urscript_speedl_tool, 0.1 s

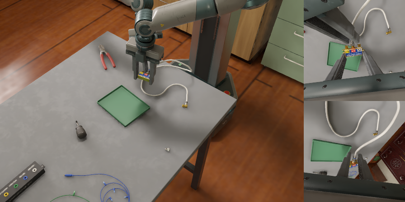R -8 883 931, 11 80 -60, 84 -39 -37, 22. L -29 878 879, -4 100 1, 91 5 -40, 54. Camera 1020, 0 76 66, 100 0 0

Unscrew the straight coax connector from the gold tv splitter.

speedl(in_tool([-0.003, 0.001, 0.000, -0.62, 0.04, 0.38]), a=5) # right
rq_move(211) # right
speedl(in_tool([0.000, 0.009, 0.000, 0.75, 0.03, 0.00]), a=5) # left
rq_move(167) # left
